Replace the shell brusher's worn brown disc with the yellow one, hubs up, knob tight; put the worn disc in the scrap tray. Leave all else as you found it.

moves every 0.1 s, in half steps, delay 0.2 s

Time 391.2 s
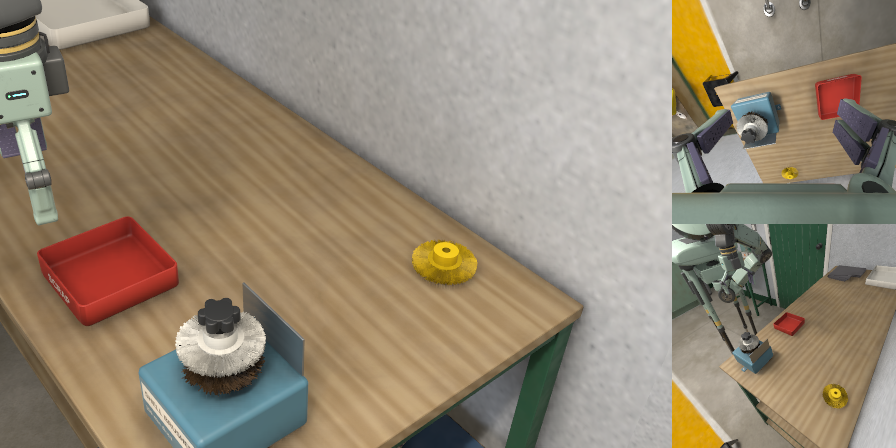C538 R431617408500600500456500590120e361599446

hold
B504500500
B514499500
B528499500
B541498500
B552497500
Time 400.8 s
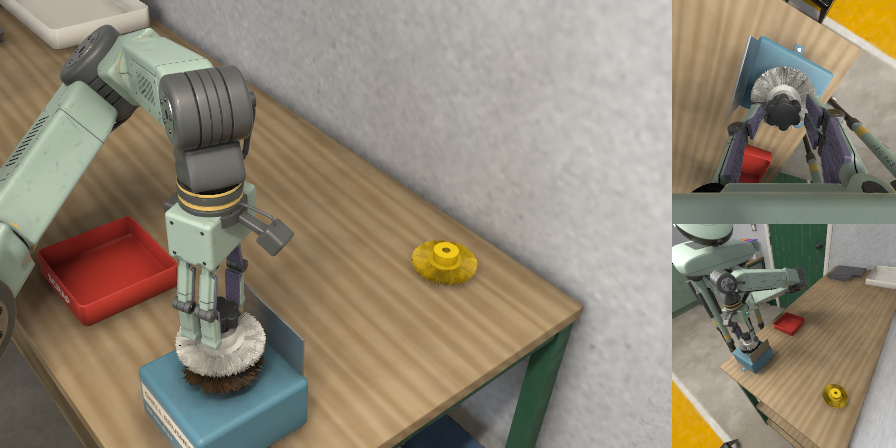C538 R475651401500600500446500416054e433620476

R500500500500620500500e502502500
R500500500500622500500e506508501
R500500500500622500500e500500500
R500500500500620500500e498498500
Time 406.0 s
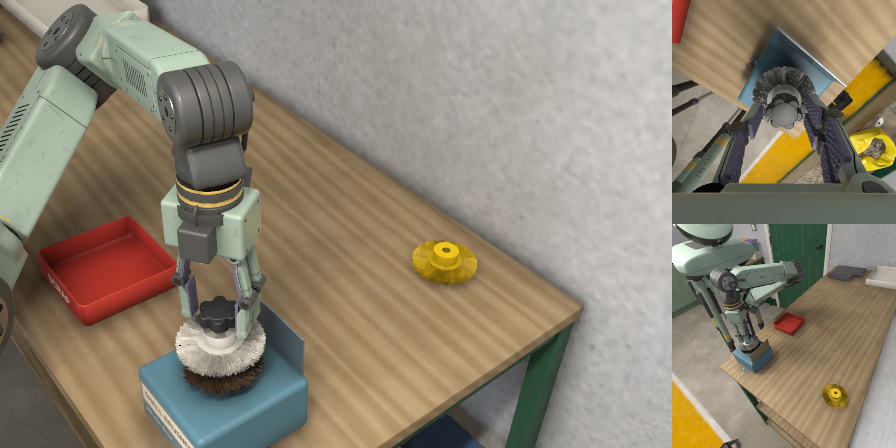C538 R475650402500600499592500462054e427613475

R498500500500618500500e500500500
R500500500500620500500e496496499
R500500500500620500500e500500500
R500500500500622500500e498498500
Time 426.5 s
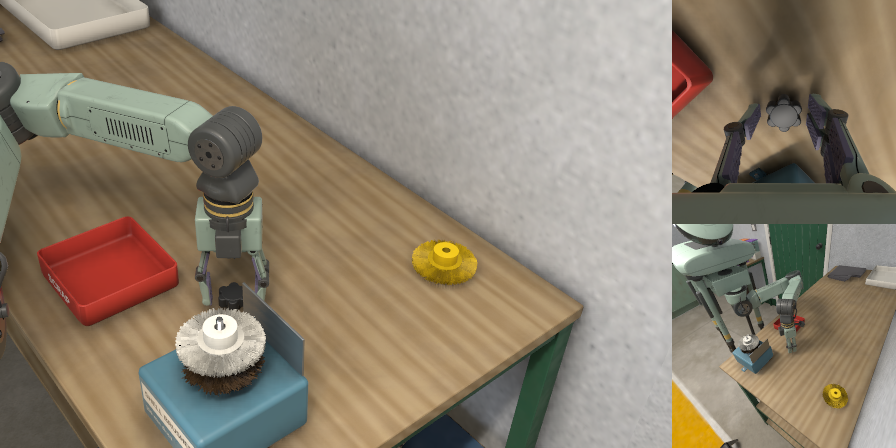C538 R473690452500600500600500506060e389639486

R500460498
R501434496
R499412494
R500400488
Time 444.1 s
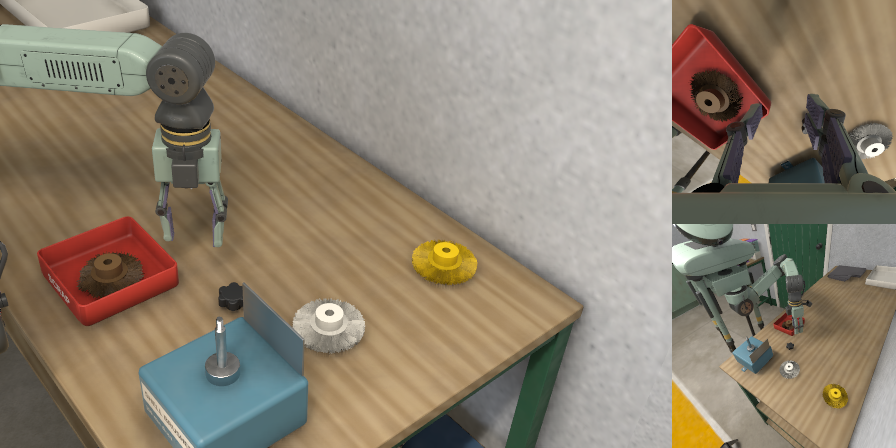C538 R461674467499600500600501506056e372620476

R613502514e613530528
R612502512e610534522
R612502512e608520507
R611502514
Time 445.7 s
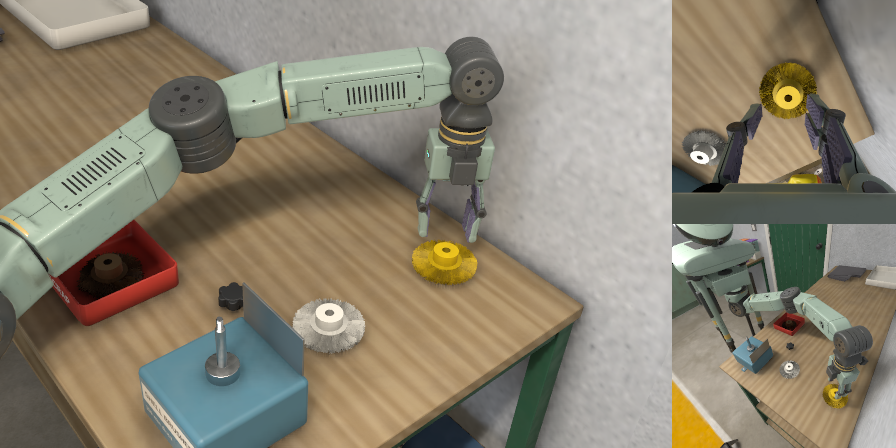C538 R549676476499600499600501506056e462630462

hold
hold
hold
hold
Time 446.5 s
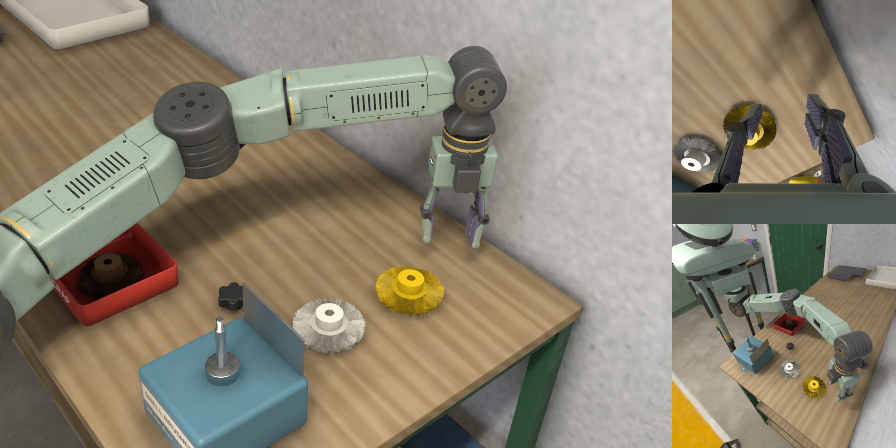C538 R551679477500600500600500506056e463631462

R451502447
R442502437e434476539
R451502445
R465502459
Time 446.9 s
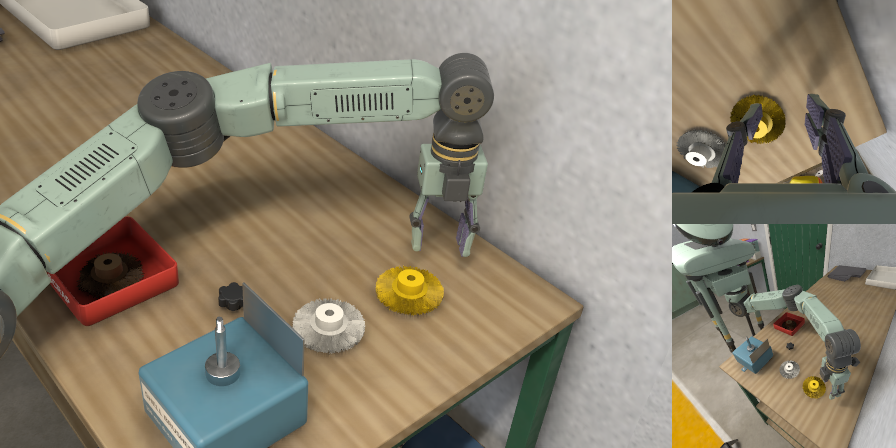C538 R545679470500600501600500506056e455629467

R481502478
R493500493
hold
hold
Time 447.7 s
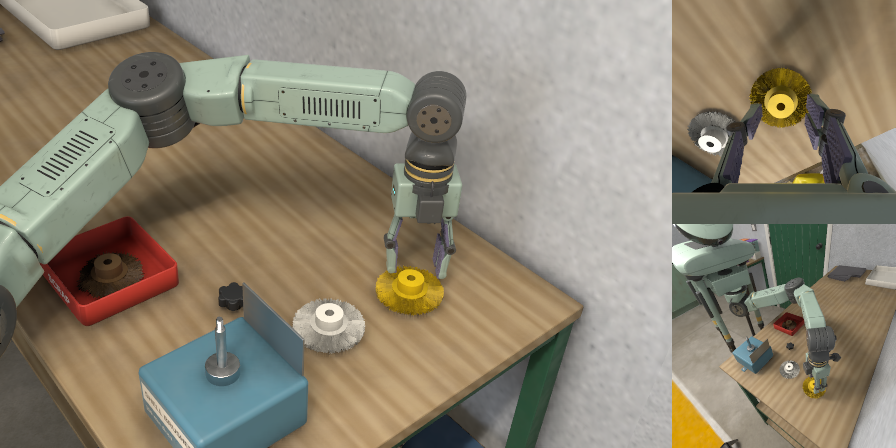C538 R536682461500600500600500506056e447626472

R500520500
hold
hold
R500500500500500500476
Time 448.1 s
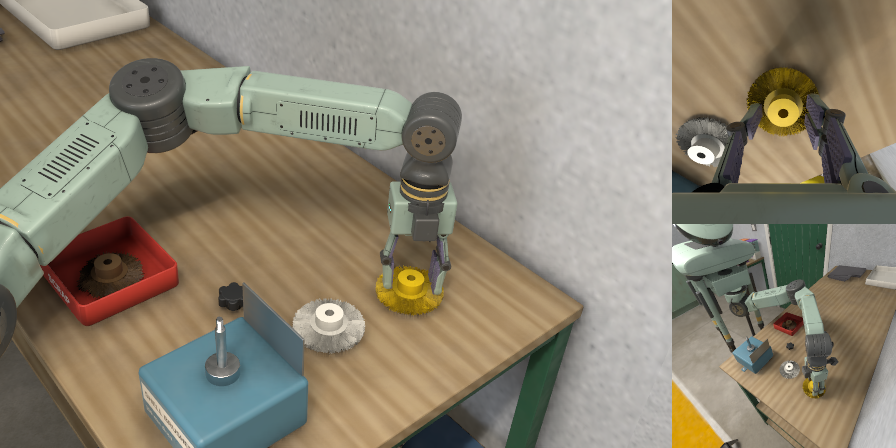C538 R536687460500600500600500506056e446629473

hold
hold
hold
hold
hold
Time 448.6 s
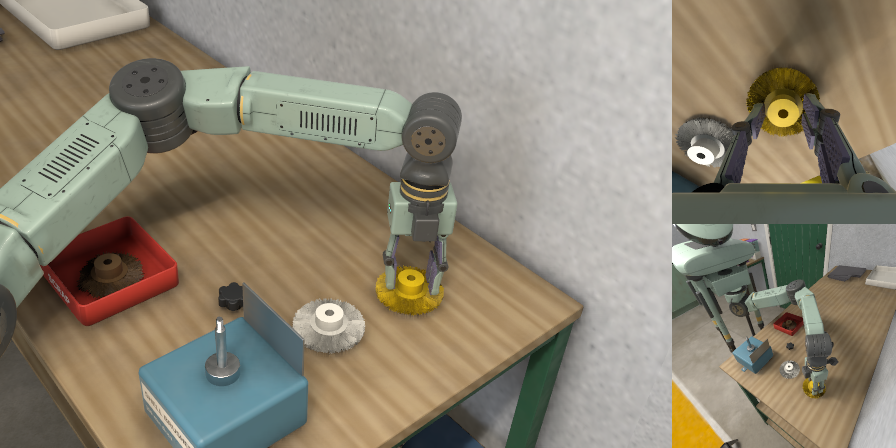C538 R536687460500600500600500506044e447629473

hold
R500500500500500500496
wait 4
R500480500
R498458500
R494430497
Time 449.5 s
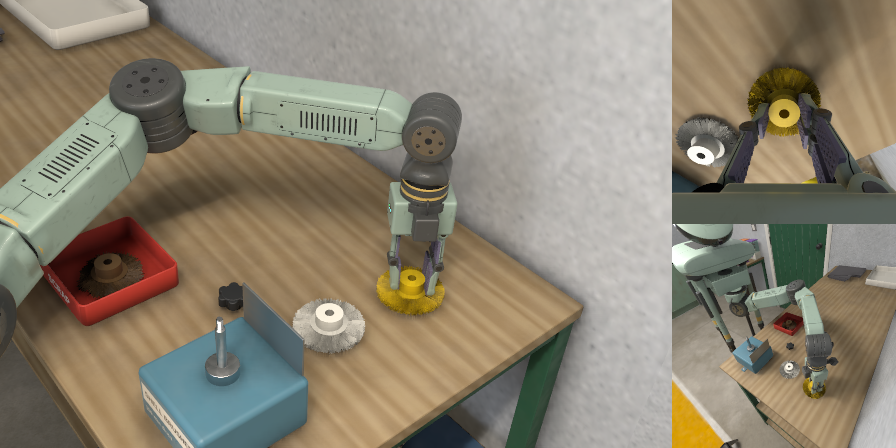C538 R536687460500600500600500506036e447629473

R491412492
R483400483
R471402470
R457408458500500500500
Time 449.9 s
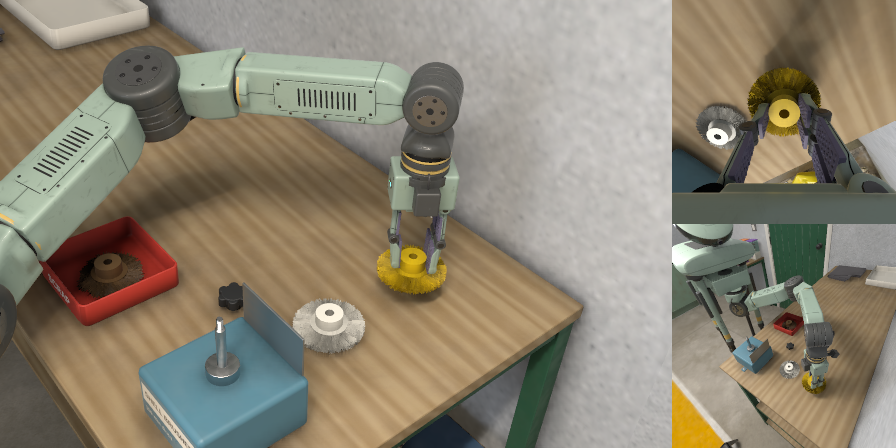C538 R535674460500600500600500506036e446623471

R448420448
R439436441e466480506
R431446433e467494512
R427458432e463492512
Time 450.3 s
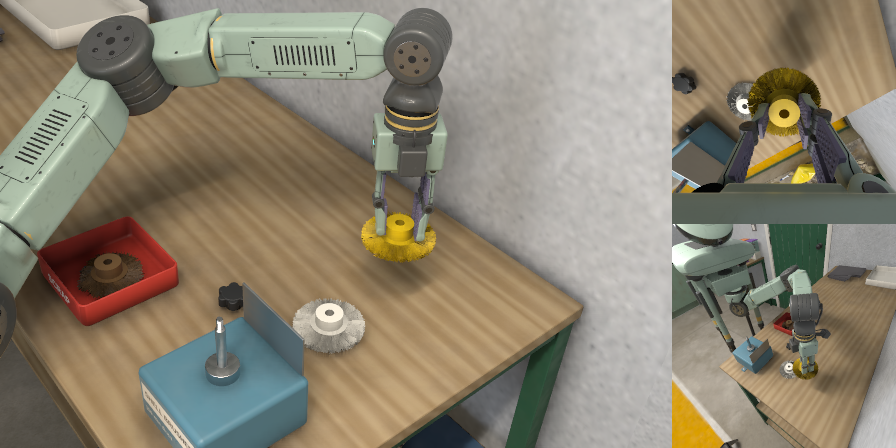C538 R527655452501600501600499506036e440613469

R425468430
R424478426
R421484421e472496507
R421490421e483512513
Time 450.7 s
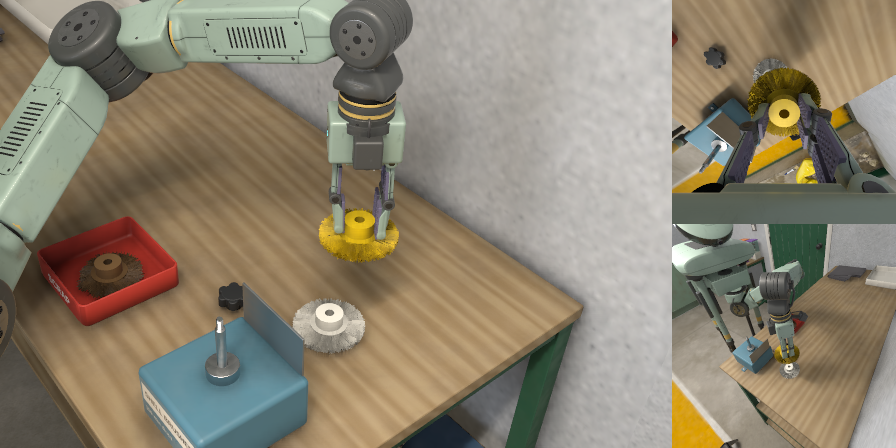C538 R512646437501600501600499506036e432610471

R422494425e484506509
R420498423e479492502
R420500423e478484496
R426502426e483484495
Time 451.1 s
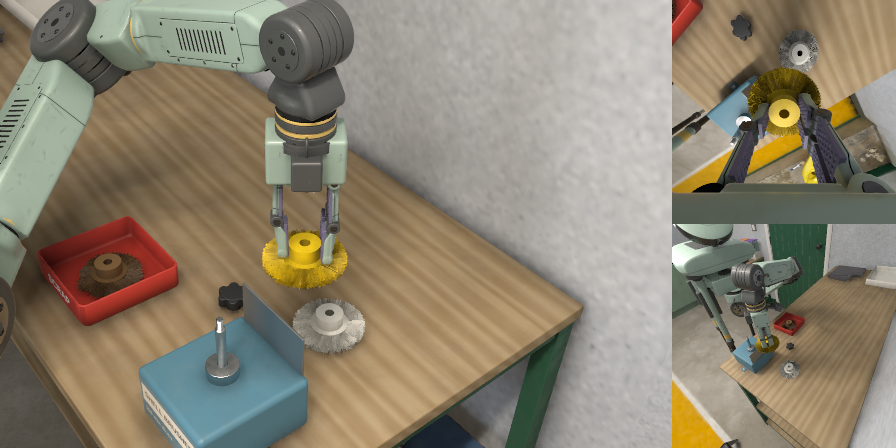C538 R498643423501600501600499506036e426609473

R433502433
R450502450
R465502465
R483500483
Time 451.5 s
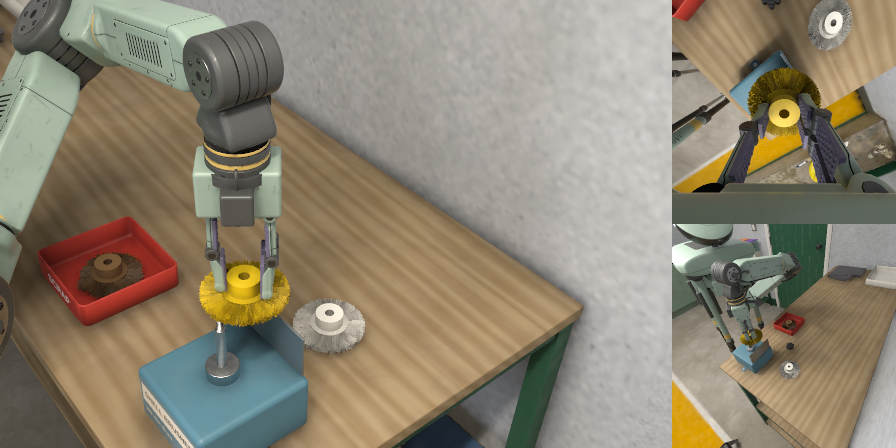C538 R480643406501600501600499506036e422605471

R495500495
hold
hold
R501512496
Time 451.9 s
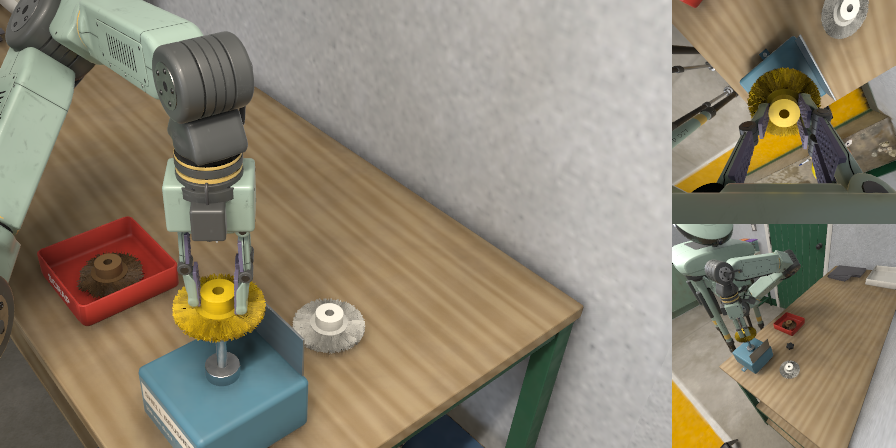C538 R475643402500600500600500506036e421604471

R499526494
R499534496
R500534500
R500542500e504518511
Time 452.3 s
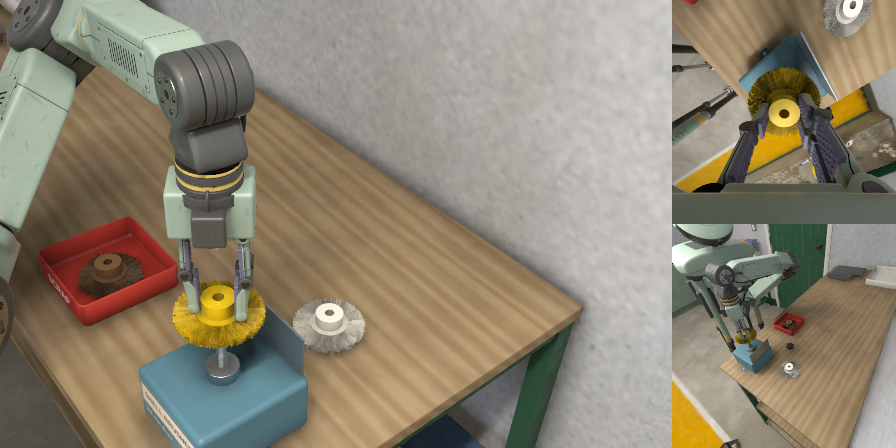C538 R475646401500600500600500506036e422604471

R500550500500500500505e508524514
R500554500e519538518
R500550500e525546521
R500538498e520538516
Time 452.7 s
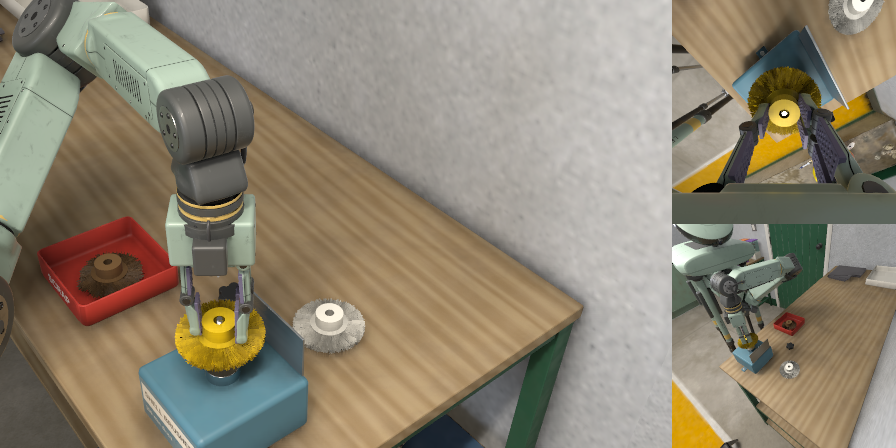C538 R475655401500600500600500506036e422607473

R500526498
R500514498
hold
hold
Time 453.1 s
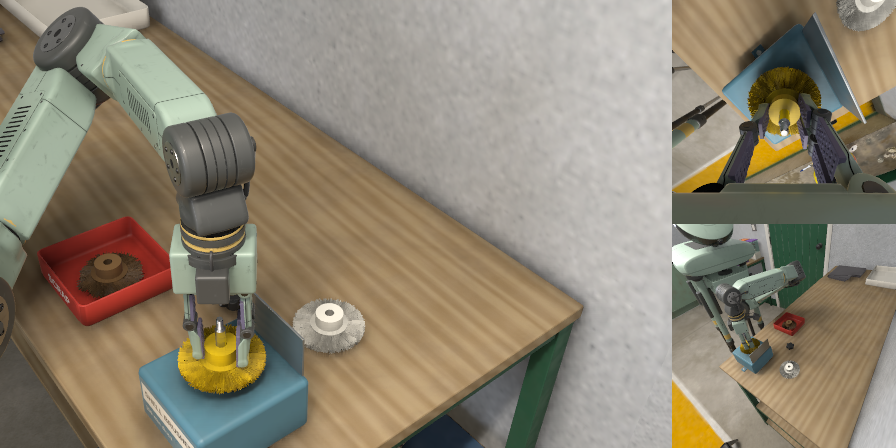C538 R475663401500600500600500506035e426614476

R500500500
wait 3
R500500500500500500521
hold
hold
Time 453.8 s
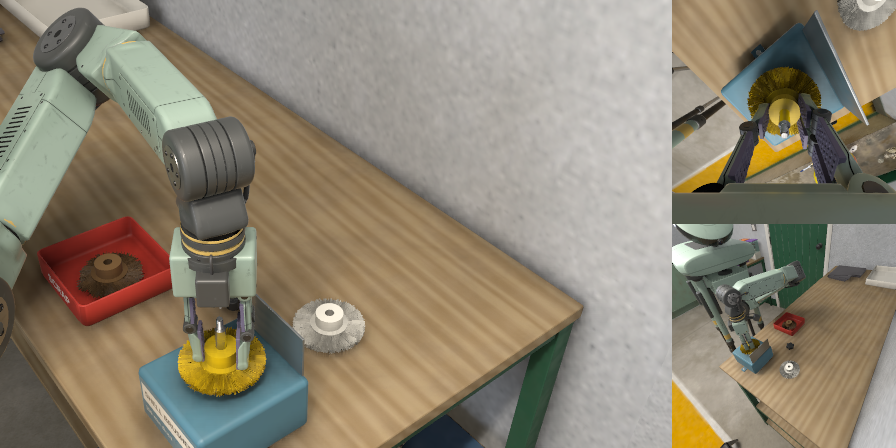C538 R475664401500600500600500506035e426614476

hold
hold
hold
R500494500
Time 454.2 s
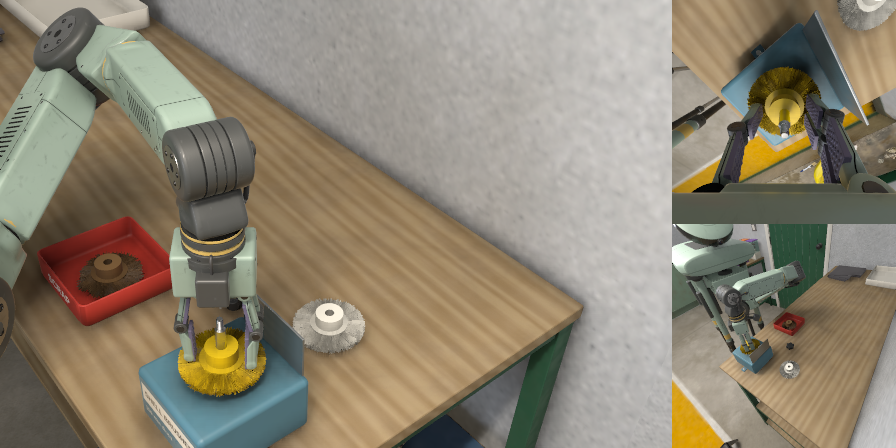C538 R475664401500600500600500506057e426614476

R500476498
R500456498
R500440500
R501436504
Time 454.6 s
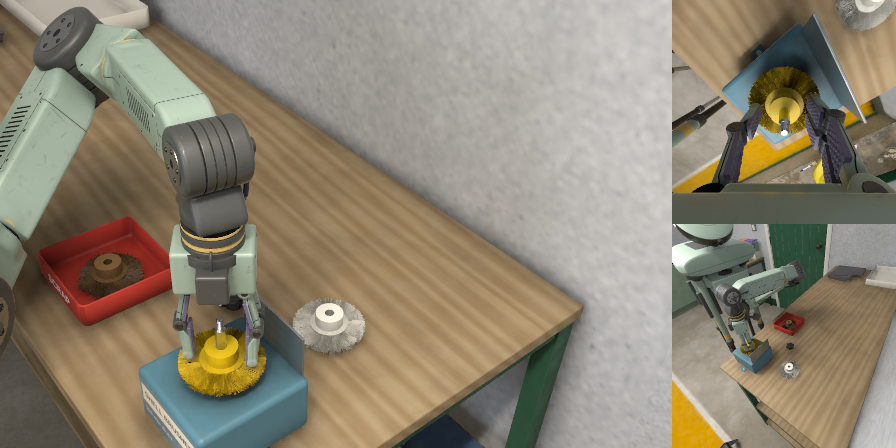C538 R475662401500600500600500506056e426614475

R508444512e499488494
R520458526e502502500
R538476547
R555488569
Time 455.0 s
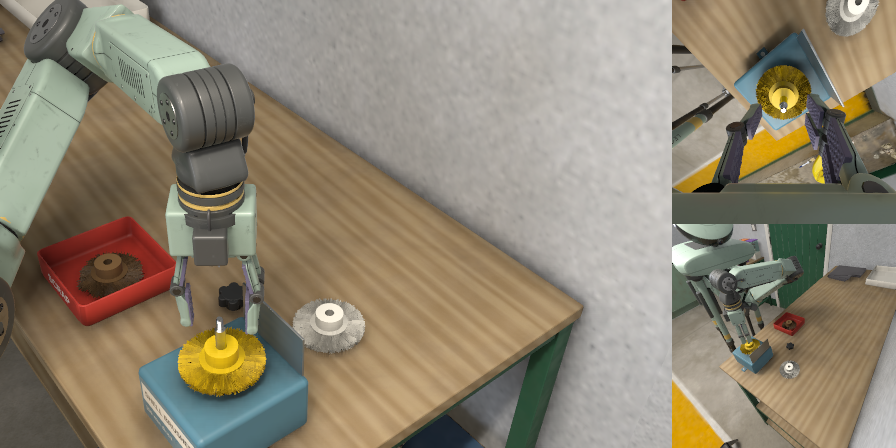C538 R476649402500600500600500506056e425610473

R563498580500500500500
R568504587
R568512587e510532514
R566526585
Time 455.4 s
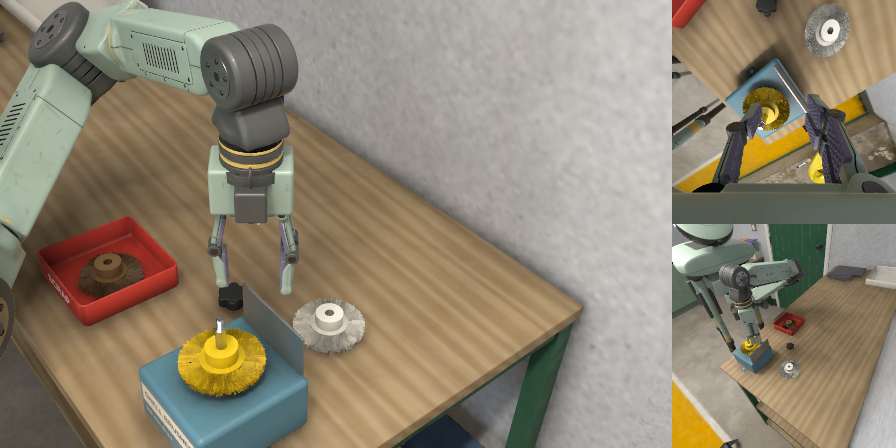C538 R486646414499600500600501506056e425613475

R562546576
R553566566
R542584552e500536514
R530594538e488522512
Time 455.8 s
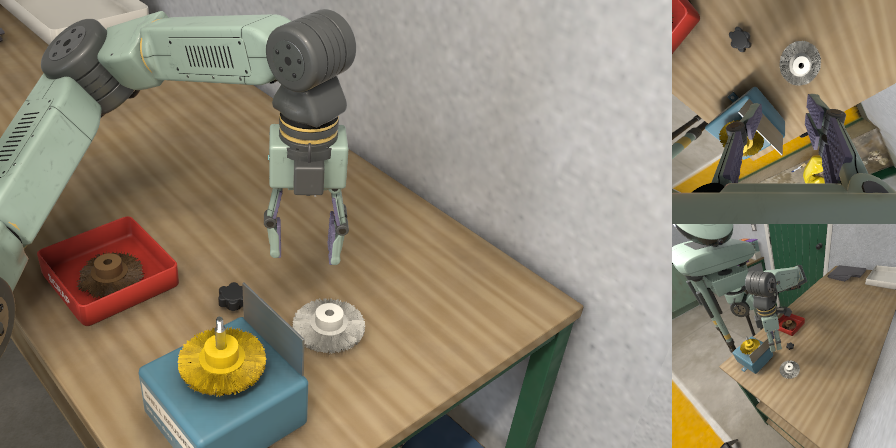C538 R499651432499600499600501506056e428620478

R516594523e488522512
R508586512
R504566503
R502538500
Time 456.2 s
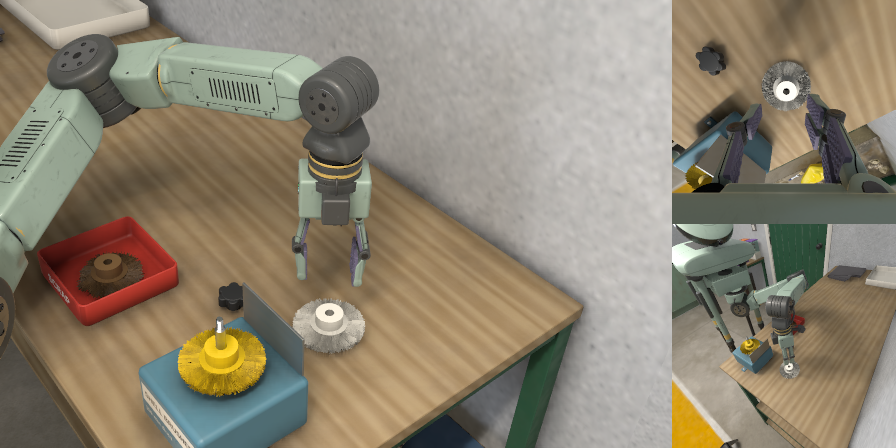C538 R506669440499600500600501506056e427626480

R500516500
hold
hold
R502520500
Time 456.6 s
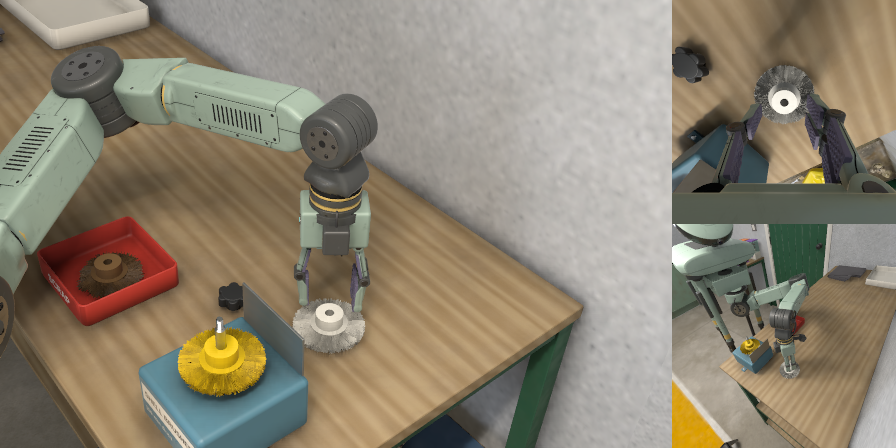C538 R506679441500600500600500506056e427630482

R502538502
R502544500
R500534500
R500520500
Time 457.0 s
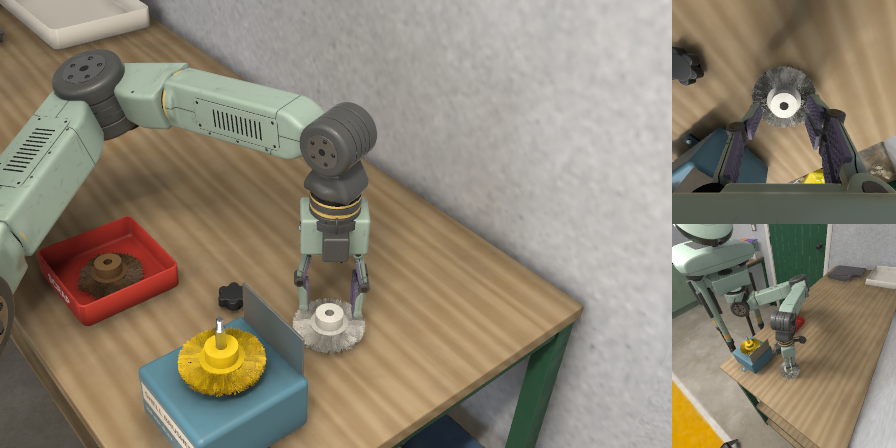C538 R506683441500600500600500506056e427632482

R500508500
hold
R500500500500500500476
hold
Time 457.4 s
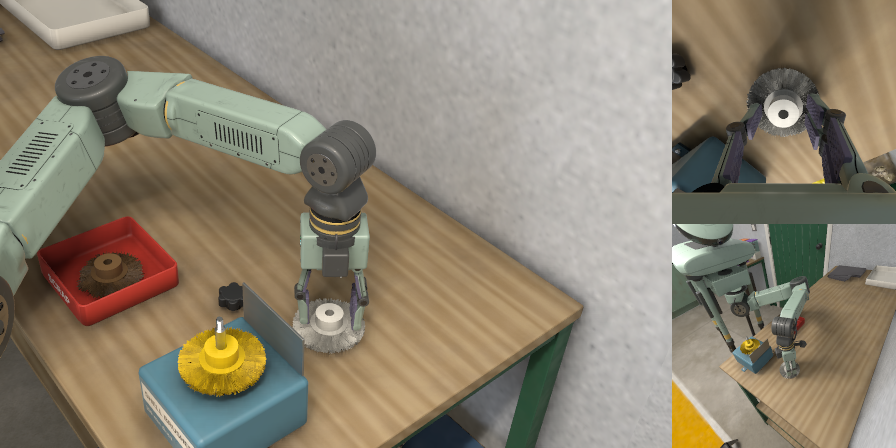C538 R506687441500600500600500506056e427634483

hold
hold
hold
hold
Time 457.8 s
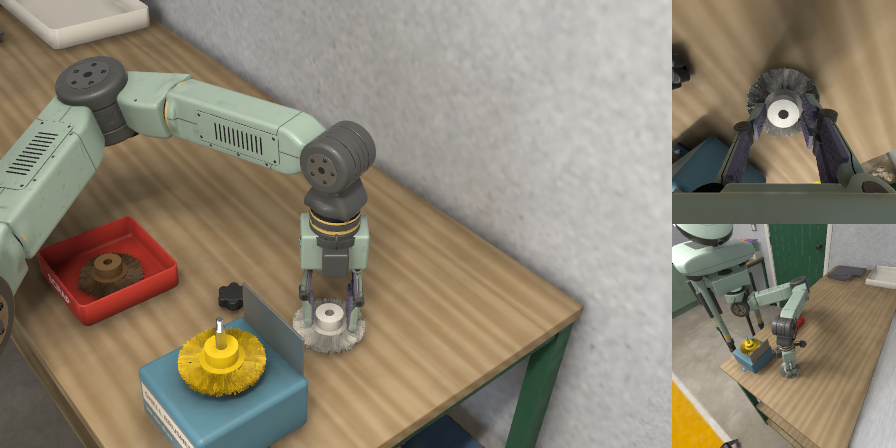C538 R506687441500600500600500506041e427634483

hold
R500500500500500500495
hold
hold
hold
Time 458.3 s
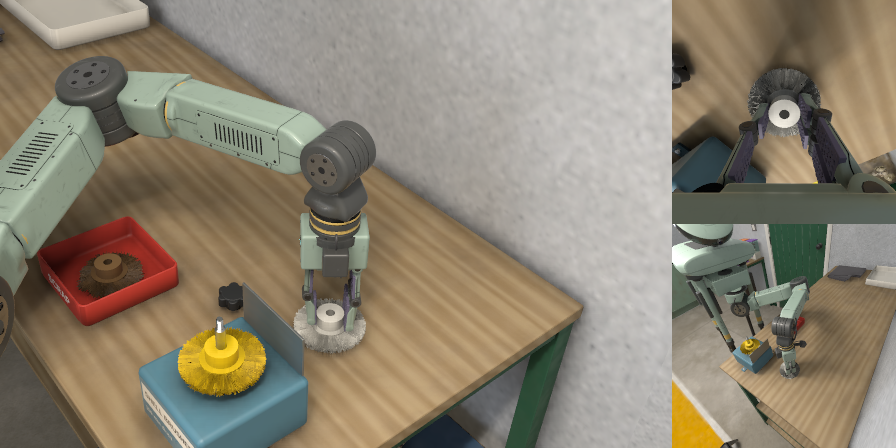C538 R506687441500600500600500506036e427634483

hold
R500482500
R500460500
R498434500
R497416495
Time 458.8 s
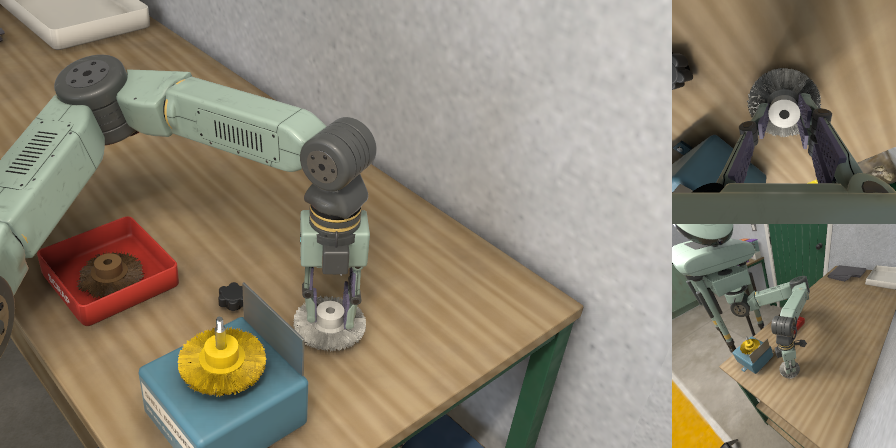C538 R506685441500600500600500506036e427633482

R494404491
R488398486e501456484
R482402476
R473406467
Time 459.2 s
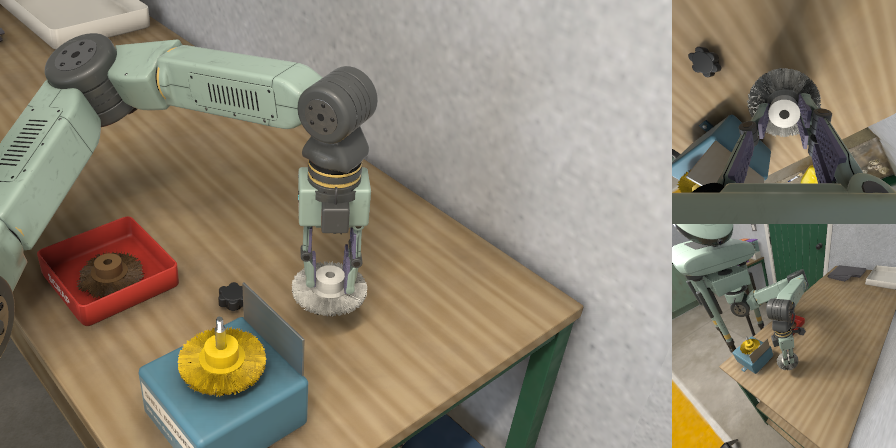C538 R505667440500600500600500506036e426625480

R464418453
R454430441
R445452429
R440472424e488476490
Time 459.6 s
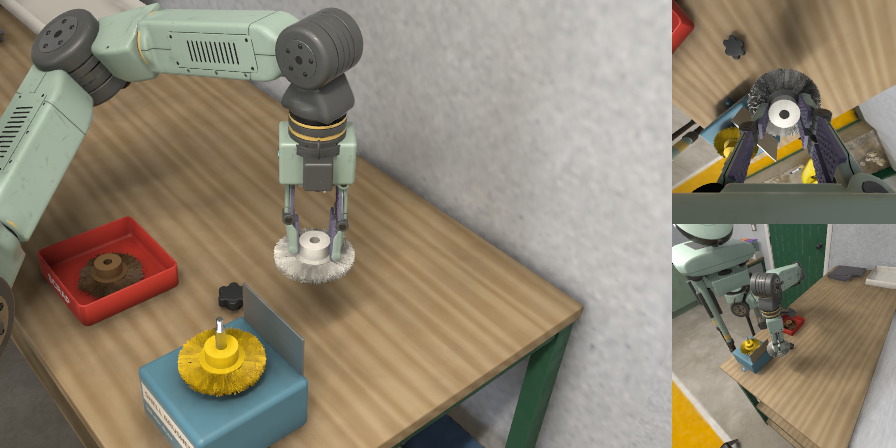C538 R499648432500600500600500506036e425615476

R437490422e491482492
R435498419e492480490
R440502424e494480489
R445504429e496480487
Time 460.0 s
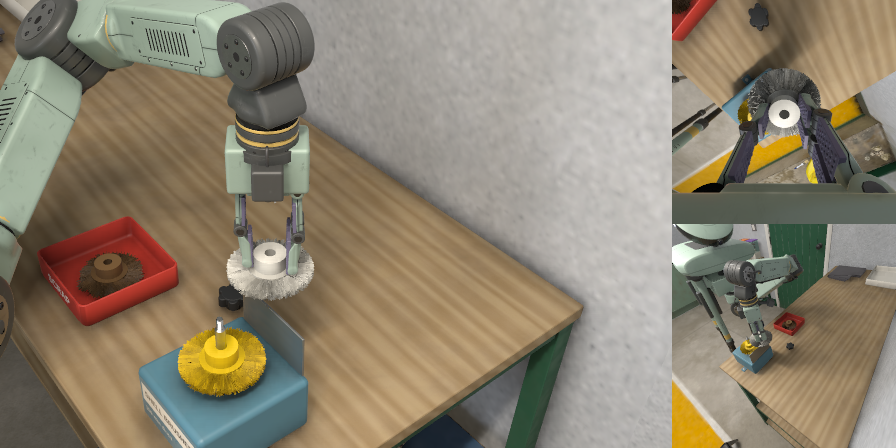C538 R488643418501600501600499506036e422609474

R459504446e499486492
R474502465
R487502483
hold
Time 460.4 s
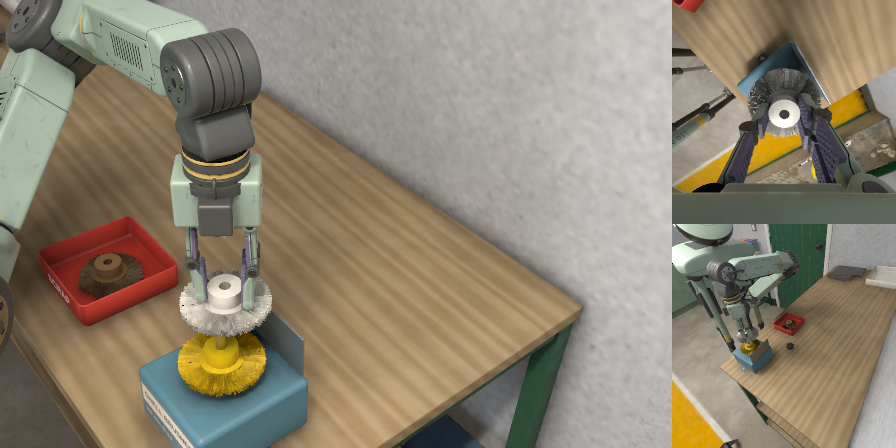C538 R476643403500600501600500506036e421604471

hold
hold
R500512498
R500524498
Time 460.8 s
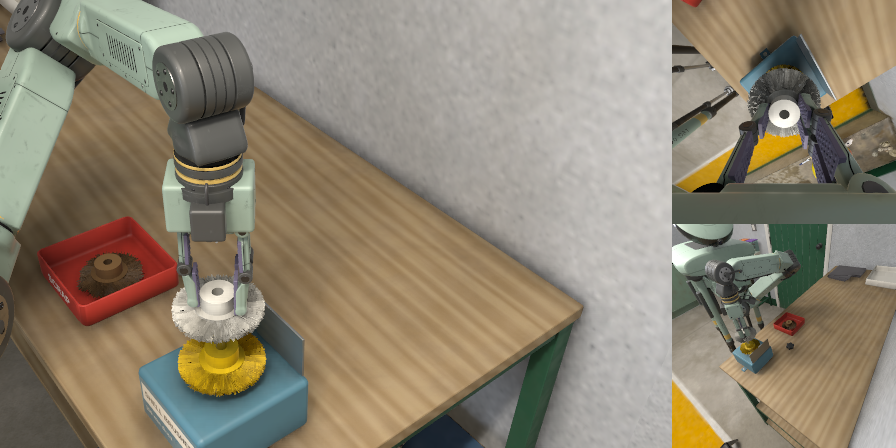C538 R475643402500600500600500506036e421604471

R500530498
R500532500
R500534500
R500538500
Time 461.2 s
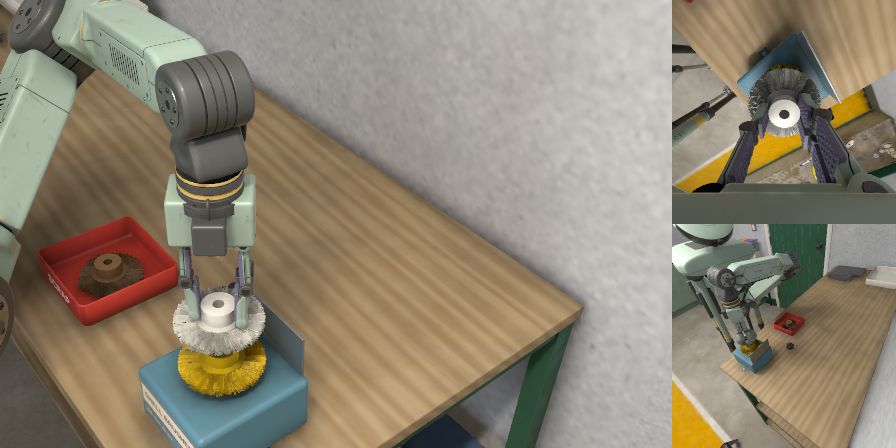C538 R475648401500600500600500506036e421605471

R500532500
R500522500
R500512500
hold
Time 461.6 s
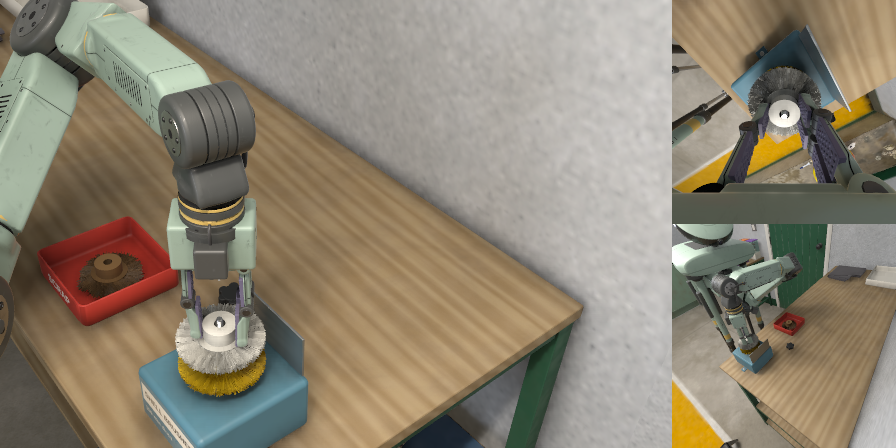C538 R475655401500600500600500506036e422607473

hold
R500502500500500500520
hold
hold
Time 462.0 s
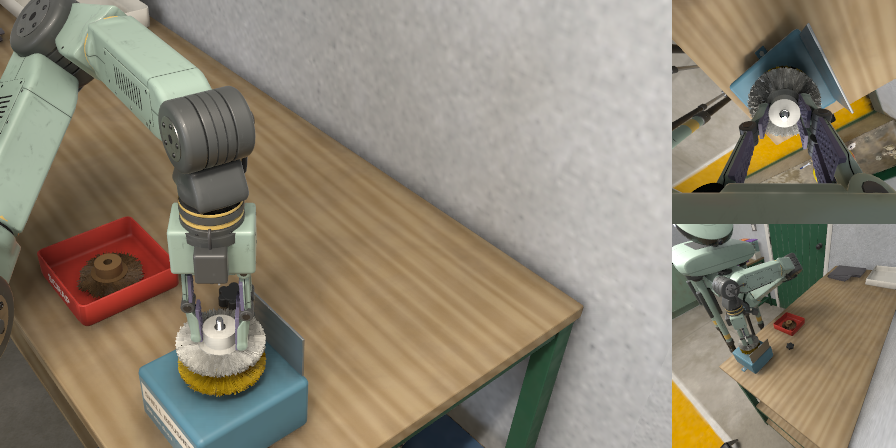C538 R475656401500600500600500506036e421607473

hold
hold
hold
R500496500
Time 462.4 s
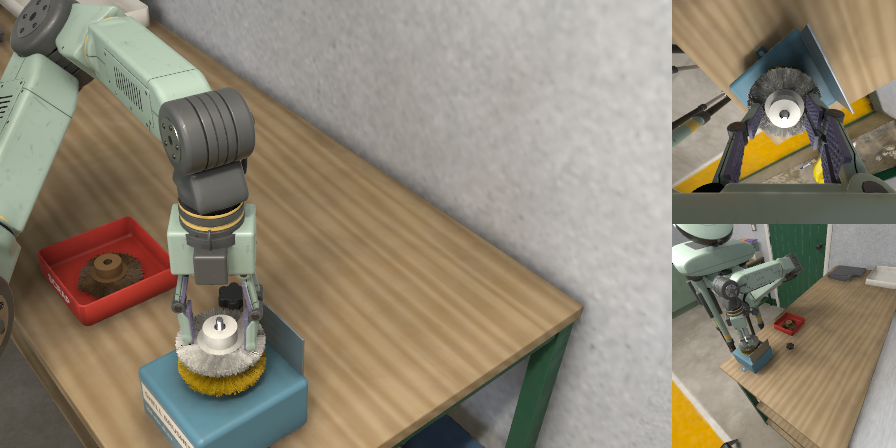C538 R475657401500600500600500506056e421607473

R500480500e504500499
R500464500500500500504
R500456510
R500458524
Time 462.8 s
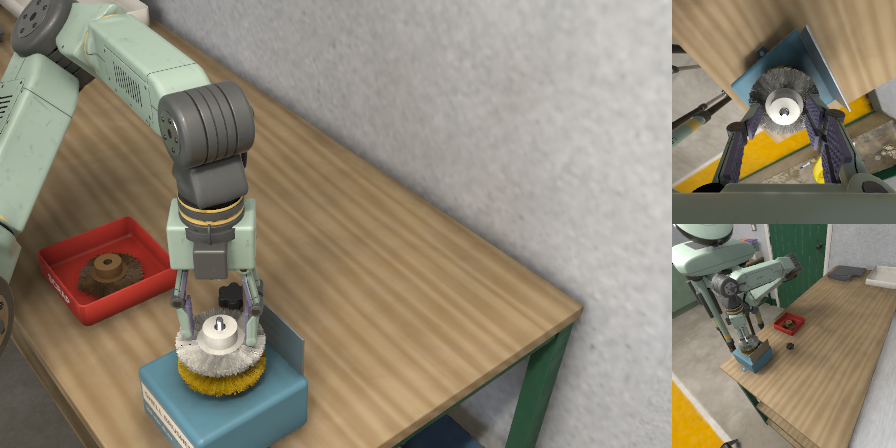C538 R475654401500600500600500506056e422607473

R496470554
R496486582
R494496603e447548535
R495500609e449554534
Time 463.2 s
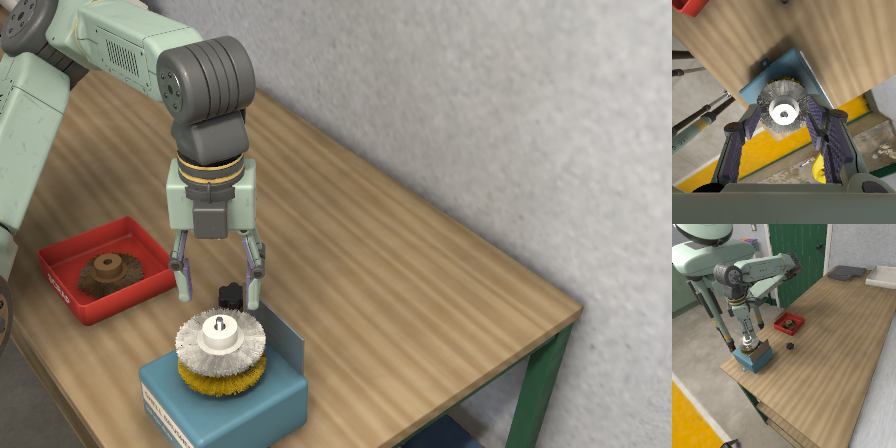C538 R475646409500600500600500506060e418607474

R495510609e444548527
R496522605e430524514
R495542599e433526512
R496562589e436522507
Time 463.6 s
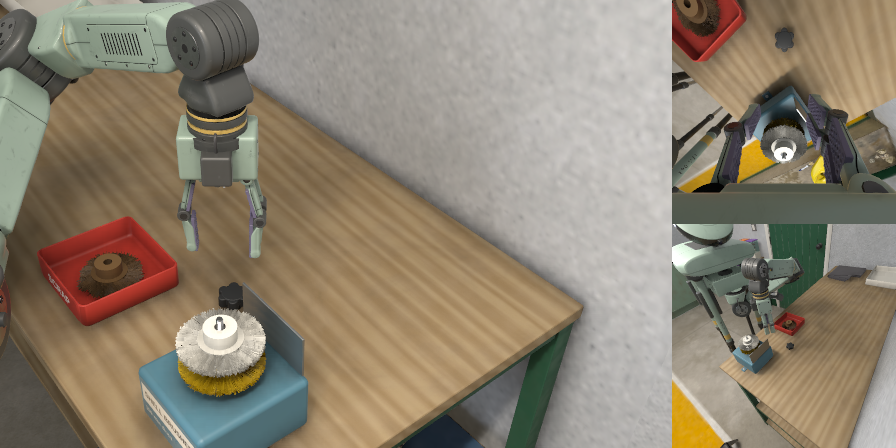C538 R474647431500600499600500506060e407618480

R498584571e444524504
R497596552
R499596530
R499592516
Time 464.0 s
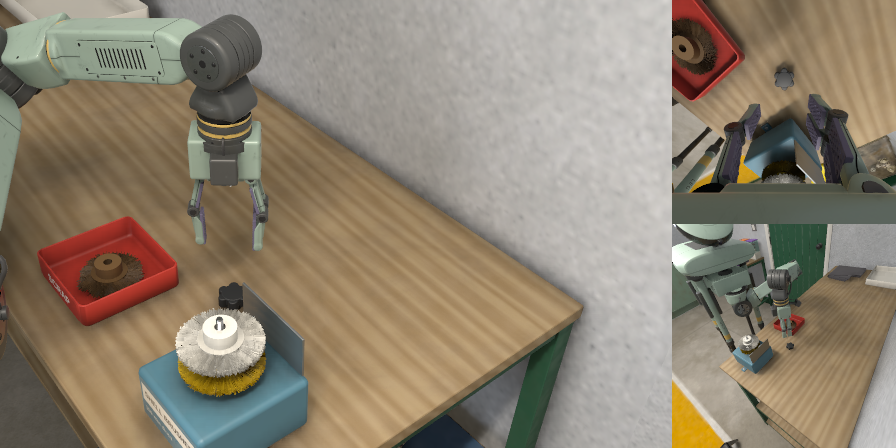C538 R473661448499600499600501506060e393623482

R499568506
R500546502
R500522500
R500508500
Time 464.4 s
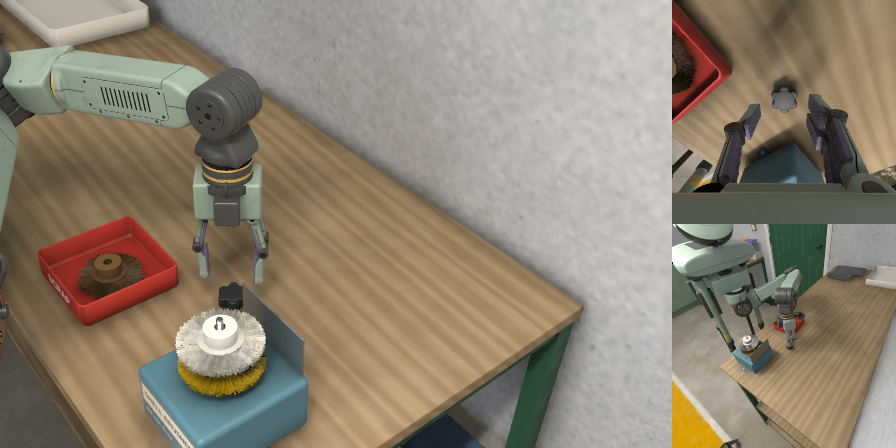C538 R472677452499600500600501506060e390631484

hold
hold
R500520498500498500500
R501538496500496500500
R503546496500496500500
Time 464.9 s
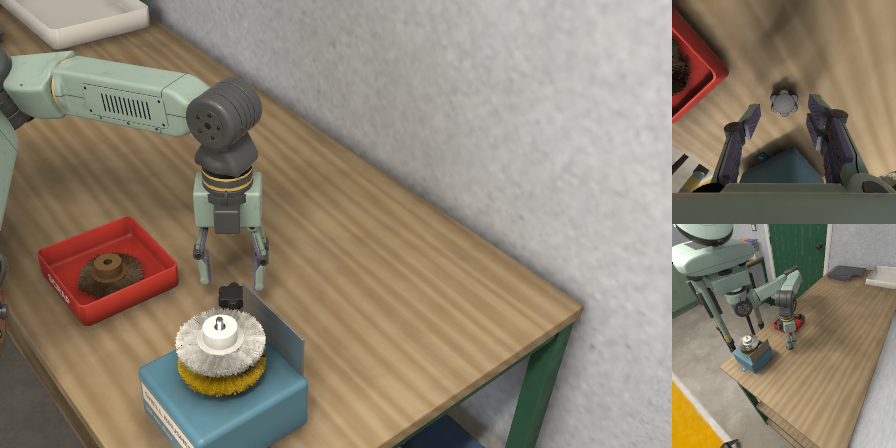C538 R472680452500600500600500506060e389632485

R502540500
R500524500
hold
hold
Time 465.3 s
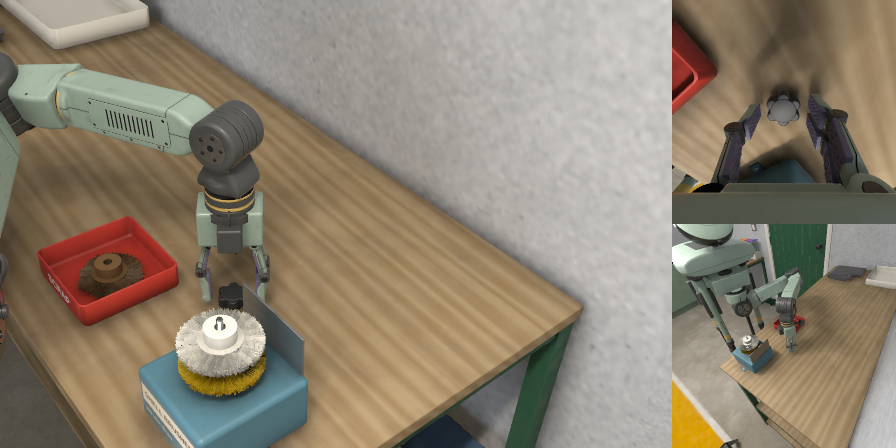C538 R473689451500600500600500508060e390635485

R500500500500500500477
hold
hold
hold
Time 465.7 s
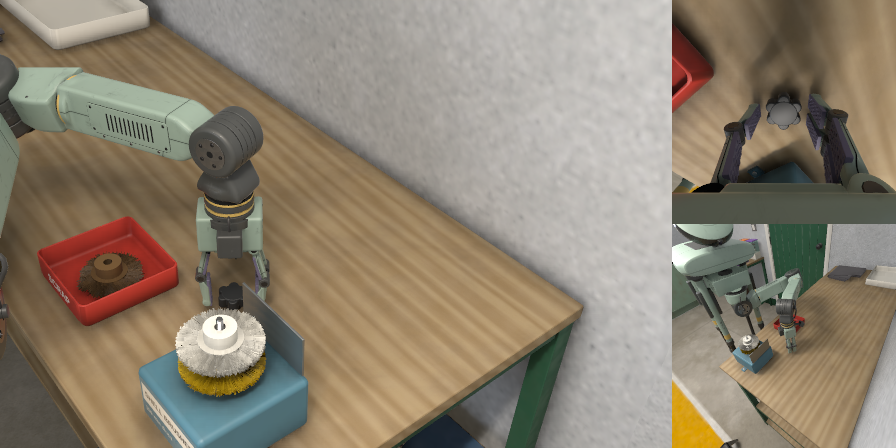C538 R473690451500600500600500508060e390636485

hold
hold
hold
R500498500500500500495
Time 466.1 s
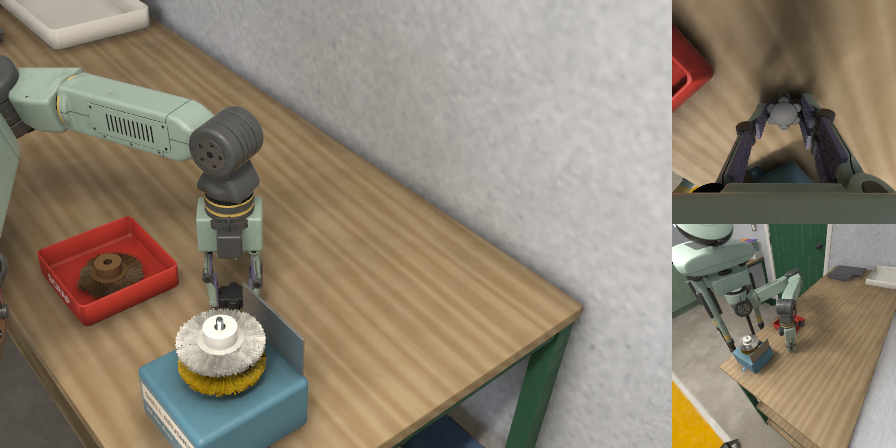C538 R473690451500600500600500508041e390636485

hold
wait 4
R500484500
R500462500e502490498
R500436498
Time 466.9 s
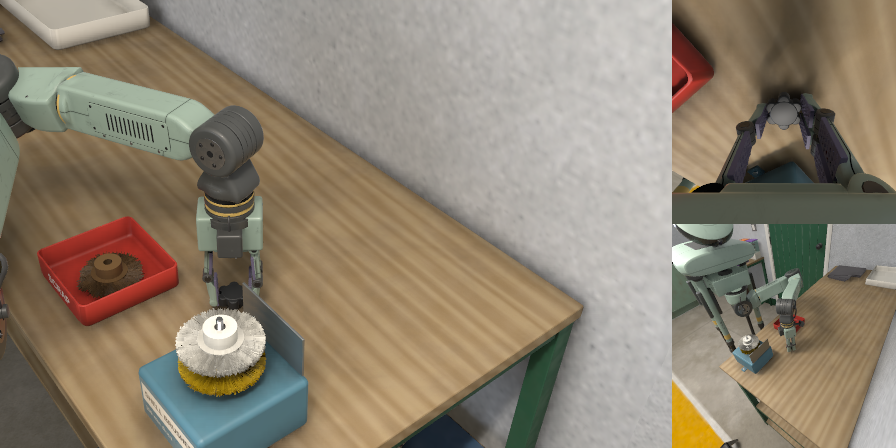C538 R473690451500600500600500508041e390636485

R501418496
R500404490
R501398482500500500500
R501400470
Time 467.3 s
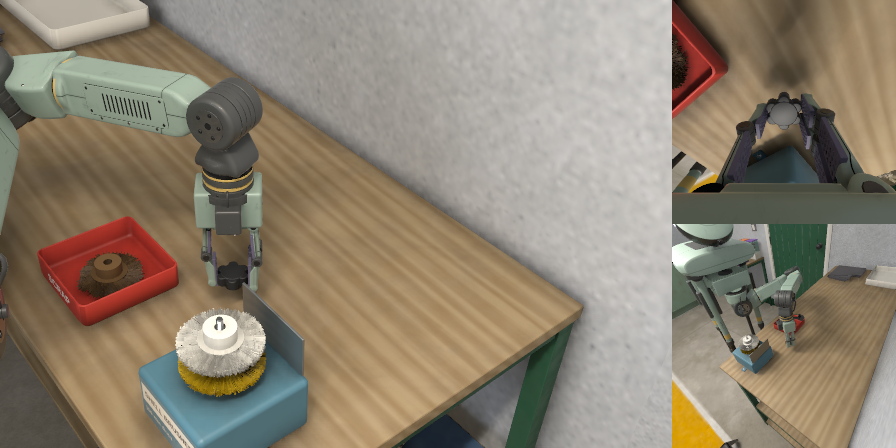C538 R473678451500600500600500508041e390631484

R503406460
R504416444e531450483
R505430428500502500500
R504452411
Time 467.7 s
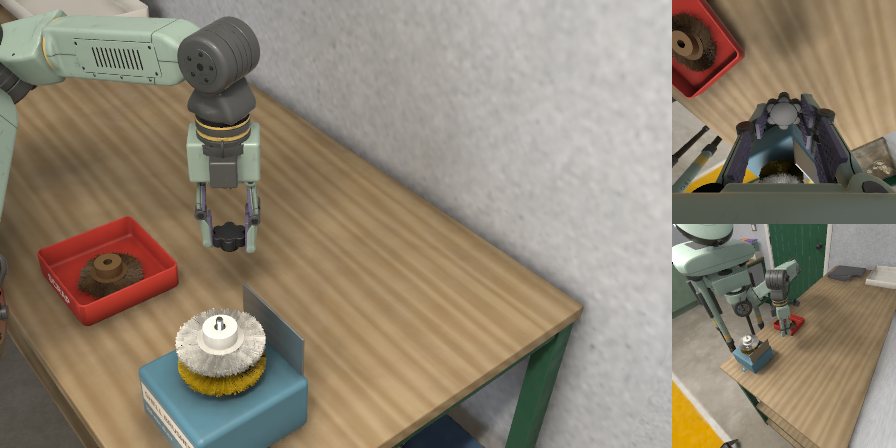C538 R473657445500600500600500508041e393619481

R505470401
R506488397e560474484
R506498397498502500500e575490491
R505504405e575494489
